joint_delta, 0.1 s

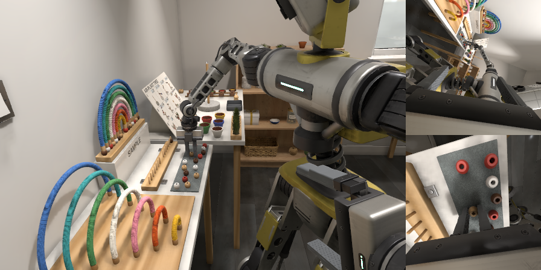R joints 74 106 -122 100 -95 43 -66, 177 -548 21, 0 0 -100, -88 48 0, 20. L joints 118 108 -124 125 -25 76 -172, 249 233 329, -9 -96 -25, 6 -26 96, 110. Torso joints 441. Base. Camera 488 456 587, -31 -85 -42, -93 37 -5

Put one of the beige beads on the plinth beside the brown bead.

R499518523515498523497494 L500501500500500501500500 B500500500
